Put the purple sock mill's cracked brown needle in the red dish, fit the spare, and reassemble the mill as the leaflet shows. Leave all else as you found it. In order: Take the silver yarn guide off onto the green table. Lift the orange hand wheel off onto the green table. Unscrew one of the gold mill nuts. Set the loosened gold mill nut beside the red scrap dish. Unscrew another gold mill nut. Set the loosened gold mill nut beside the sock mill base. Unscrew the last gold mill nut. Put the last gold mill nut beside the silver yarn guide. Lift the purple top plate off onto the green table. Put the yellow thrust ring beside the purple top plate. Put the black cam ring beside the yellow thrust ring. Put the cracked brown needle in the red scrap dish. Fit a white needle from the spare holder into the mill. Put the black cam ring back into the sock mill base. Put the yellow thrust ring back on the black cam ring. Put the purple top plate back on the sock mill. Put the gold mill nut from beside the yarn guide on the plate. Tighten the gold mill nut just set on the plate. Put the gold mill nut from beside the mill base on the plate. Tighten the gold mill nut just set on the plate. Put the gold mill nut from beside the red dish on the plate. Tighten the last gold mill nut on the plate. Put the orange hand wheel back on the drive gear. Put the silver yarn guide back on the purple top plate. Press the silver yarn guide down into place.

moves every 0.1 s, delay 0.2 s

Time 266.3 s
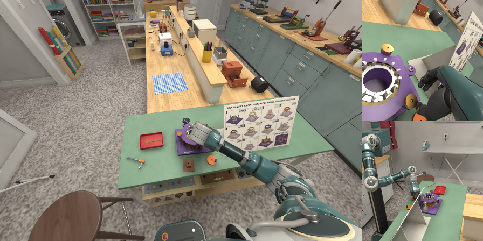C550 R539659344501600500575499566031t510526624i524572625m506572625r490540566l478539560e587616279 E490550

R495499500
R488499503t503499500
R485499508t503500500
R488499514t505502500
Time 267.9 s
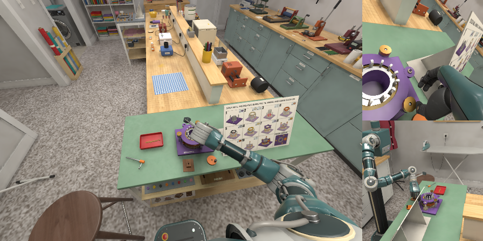C550 R539659345501600500575499566029t511528623i524572625m506572625r490540566l478539560e587616279 E490550

R496499519t508497501
R506499519t509502500
R515499512t507507500
R522499503t504509499
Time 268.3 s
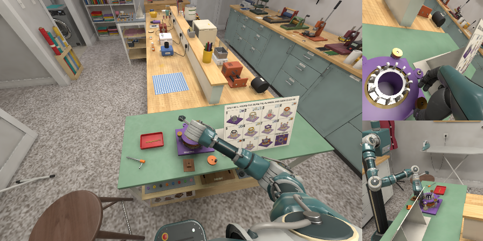C550 R534660349500600500575500566043t511513625i524572625m506572625r490540566l478539560e582618283 E490550

R520499491t500510499
R513500481500500500500t495509499
R502501476t492504500e511499490
R490501478t491498501e503502495
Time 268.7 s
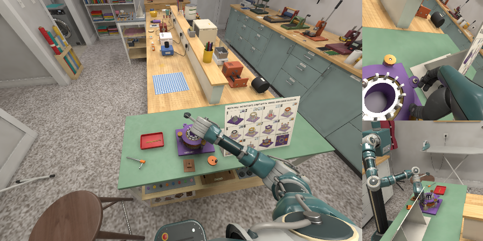C550 R541659352500600500575500566035t523521624i524572625m506572625r490540566l478539560e586616280 E490550

R482501486t493493501
R478501496t497492501
R479501505t501488502
R484500512t505485503
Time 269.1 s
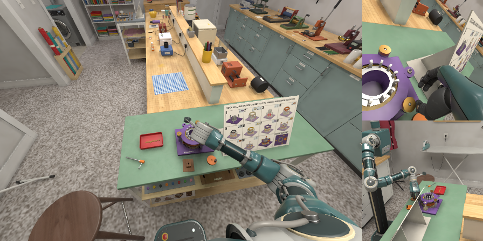C550 R539659345500600500575500566025t512531623i524572625m506572625r490540566l478539560e587616279 E490550

R490500517t511482504
R498500518t516482504
R506500514t520484504
R512500506t526489504
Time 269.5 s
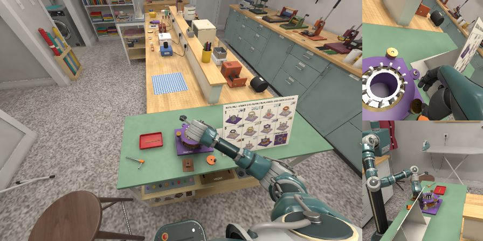C550 R535659349501600499575500566029t498528621i524572625m506572625r490540566l478539560e582617283 E490550

R512500496t531496503
R507500486t534503502
R498500483t530507500e509499491
R488501484t524508499
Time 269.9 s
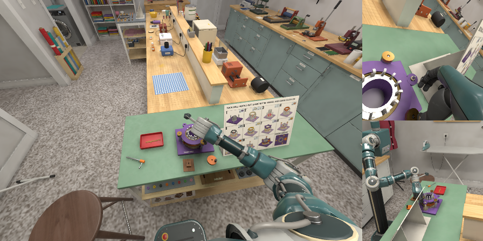C550 R541659351500600499574500567047t504510624i524572625m506572625r490540566l478539560e586615281 E490550

R480502490t518505498
R475502498
R475501507t514494500
R479501516t516489501
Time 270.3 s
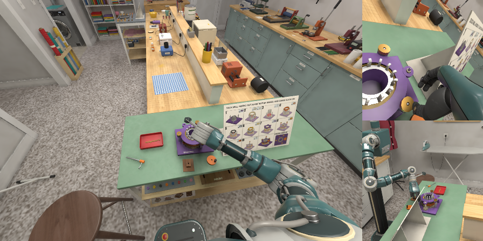C550 R540659345501600500575500566030t519527623i524572625m506572625r490540566l478539560e587616279 E490550

R483500521t520486502
R487499524t526486502
R488495512t532489502
R488489490t535495501
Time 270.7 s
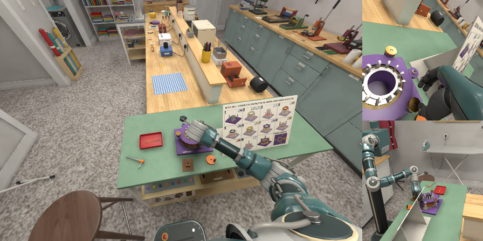C550 R535659350502600498574500567034t503523622i524572625m506572625r490540566l478539560e581617284 E490550

R488487480t535499500e506500494
R490492486t530499499
Rt496504500
R502500497t482505501
